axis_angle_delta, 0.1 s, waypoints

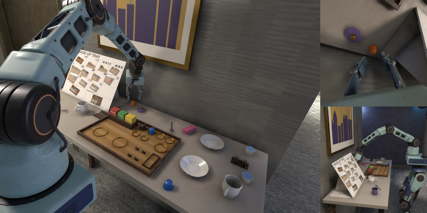R 699 280 68, 32 27 -91, -65 76 0, 52. Base. Camera -70 -339 521, 77 43 -46, 53 -84 10

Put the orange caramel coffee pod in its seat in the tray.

position: -0.2 0.2 -1.3; rotation: 0.66 -0.75 -0.07 0.2
base: 0.0 0.0 0.0
